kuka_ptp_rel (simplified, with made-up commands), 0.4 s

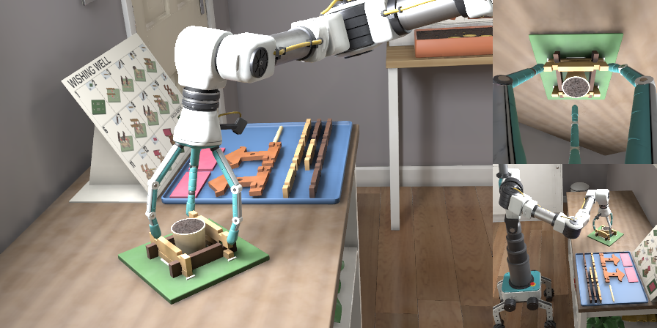R joints 74 29 -77 101 68 -85 -36, 640 -20 862, 17 16 -97, -26 96 11, 129, tips 0 -74 199, 66 40 199, -53 31 201. Torso joints 330. Base. Camera 315 948 1383, 20 -90 -38, -98 -18 -10

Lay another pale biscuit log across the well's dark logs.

PTP_REL {A1 -0.35, A2 -0.05, A3 -0.17, A4 -0.23, A5 -0.35, A6 0.35, A7 -0.12}
GRIP(113.8)
